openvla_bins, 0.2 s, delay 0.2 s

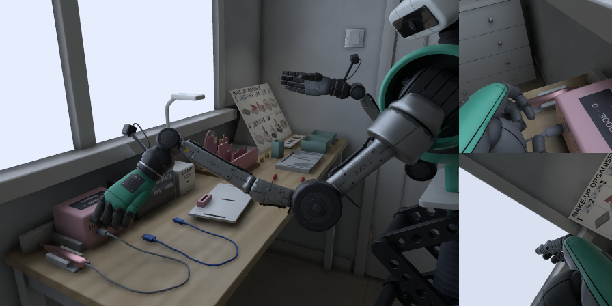R 215 -262 1111, -92 -6 -39, -36 -28 89, 96, tips 15 -12 123, 21 106 124, 4 106 125, -13 107 122, -28 104 102. L -261 152 715, -39 80 45, 44 -26 86, 12, tips 18 -28 107, 18 -66 108, 6 -44 74, -10 -40 65, -22 -40 58. Base. Camera 417, -1 -96 -29

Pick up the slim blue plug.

128 128 128 128 128 128 255 128 128 128 128 128 128 128 128 128 128 128 128 128 128 128 148 117 140 141 125 150 39 128 128 128 128 128 128 128 128 128 128 128 128 128 129 129 128 128 128
